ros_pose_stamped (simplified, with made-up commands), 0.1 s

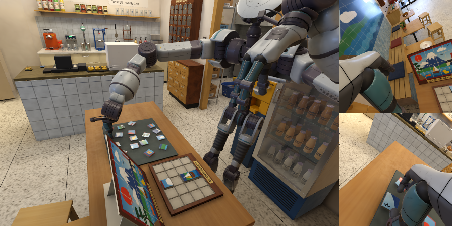R 756 -409 35, -2 0 -100, -28 -96 1, 28, tips 24 25 133, 25 92 135, 9 54 93. L 648 304 505, 0 0 -100, -100 0 0, 119, tips 22 14 152, 30 -130 154, 6 -130 154. Base. Camera 1091 474 666, -60 -65 -47, -75 66 5
right_pose: {position: {x: 0.7564, y: -0.4093, z: 0.0345}, orientation: {x: 0.990, y: -0.142, z: -0.007, w: 0.002}}
right_gripper: {position: 0.0283}
right_thumb: {thumb_x: 0.0241, thumb_y: 0.0246, thumb_z: 0.1329}
right_index: {index_x: 0.0247, index_y: 0.0923, index_z: 0.1348}
right_middle: {middle_x: 0.0087, middle_y: 0.0543, middle_z: 0.0929}
left_pose: {position: {x: 0.6481, y: 0.3038, z: 0.5051}, orientation: {x: -0.707, y: 0.708, z: 0.002, w: 0.001}}
left_gripper: {position: 0.1190}
left_thumb: {thumb_x: 0.0215, thumb_y: 0.0137, thumb_z: 0.1519}
left_index: {index_x: 0.0299, index_y: -0.1296, index_z: 0.1536}
left_middle: {middle_x: 0.0058, middle_y: -0.1301, middle_z: 0.1545}
base: {forward: 0.0000, left: 0.0000, turn_left: 0.000}

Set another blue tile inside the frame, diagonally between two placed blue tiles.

right_pose: {position: {x: 0.7617, y: -0.4141, z: 0.0323}, orientation: {x: 0.990, y: -0.141, z: -0.002, w: 0.004}}
right_gripper: {position: 0.0284}
right_index: {index_x: 0.0247, index_y: 0.0923, index_z: 0.1347}
right_middle: {middle_x: 0.0087, middle_y: 0.0542, middle_z: 0.0924}
left_pose: {position: {x: 0.6479, y: 0.3042, z: 0.5050}, orientation: {x: -0.707, y: 0.708, z: 0.002, w: 0.001}}
base: {forward: 0.0001, left: 0.0000, turn_left: 0.000}
